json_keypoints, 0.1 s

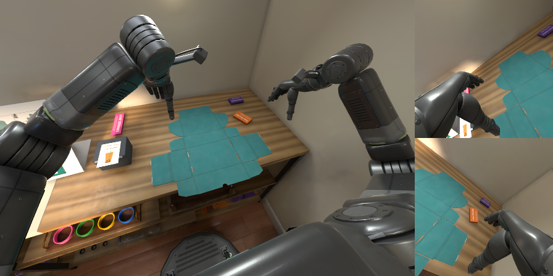R 422 -441 1036, 0 2 -100, 100 -4 0, 96, tips 15 -12 123, 21 106 124, 4 106 125, -13 107 122, -28 104 102. L 502 -43 1082, 0 0 -100, -100 0 0, 96, tips 15 12 123, 21 -106 124, 4 -106 125, -13 -107 122, -28 -104 102. Base. Head -19 46. Camera 92 -30 1368, 62 -23 -75, -33 -94 1
{"right": {"points": [422.0, -443.7, 1155.7, 363.8, -438.9, 1035.9, 479.7, -443.8, 1035.5], "thumb": [14.9, -12.0, 123.1], "index": [21.1, 105.6, 124.2], "middle": [3.9, 106.3, 125.3], "ring": [-12.6, 106.7, 121.6], "little": [-28.2, 104.4, 102.2]}, "left": {"points": [502.0, -43.5, 1202.3, 443.9, -43.4, 1082.3, 559.9, -43.2, 1082.2], "thumb": [15.1, 12.0, 123.1], "index": [21.1, -105.7, 124.2], "middle": [4.0, -106.2, 125.3], "ring": [-12.5, -106.9, 121.6], "little": [-28.1, -104.4, 102.2]}, "base": [0.0, 0.0, 0.000], "head": [-0.338, 0.806]}

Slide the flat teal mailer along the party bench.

{"right": {"points": [445.6, -438.0, 1106.1, 386.4, -431.1, 986.8, 502.1, -439.1, 985.4]}, "left": {"points": [502.2, -43.4, 1202.6, 444.1, -43.3, 1082.7, 560.1, -43.1, 1082.6]}}
